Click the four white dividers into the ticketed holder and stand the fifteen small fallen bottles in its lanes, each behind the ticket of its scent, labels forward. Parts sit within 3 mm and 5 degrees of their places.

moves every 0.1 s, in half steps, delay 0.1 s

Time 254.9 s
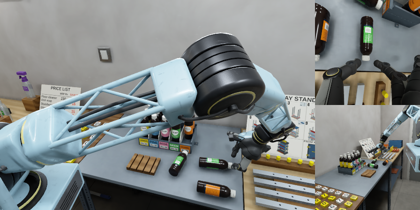C528 R575663417473590535525471593035t500470676i530625657m500528678r470625657e523534331

R495516504
R487534506t500502500m500498500
R484542510500502500500t500503499i500499501m500495499r500499501
R489538510t500502500i500501500m500498500e507522502
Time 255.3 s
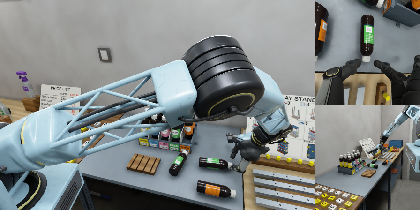C528 R574666417473590535525471593035t500470676i530625657m500528678r470625657e523535332

R492524507t500504500m500496500e504516501
R497512503t500505500m500495500e502508499
R498502501t500505500i500499501
Rt500502499m500497499
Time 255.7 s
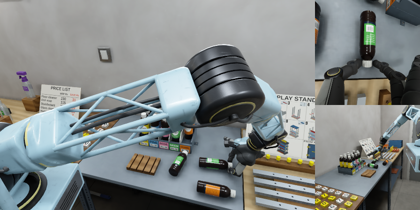C528 R573672419473590535526471592026t500474676i530625657m500523678r470624657e524539332

Rt500504499i500498502m500494498r500498502
Rt500506498i500493506m500490496r500493506
Ri500490508r500492507
Rt500507498i500491507m500490497r500492507
R498498501i500492506m500490497r500492506
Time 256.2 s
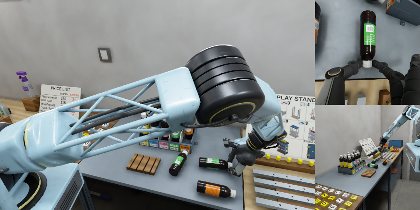C528 R573672419473590535525471592022t500475676i530619662m500521677r470619662e524539332

R498490501500498500500i500492505r500492506
R496478501499496498500t500507498i500492505m500489497r500493505
R492458503497492497500i500492505r500495503
R487438505494488496500i500492505r500498501
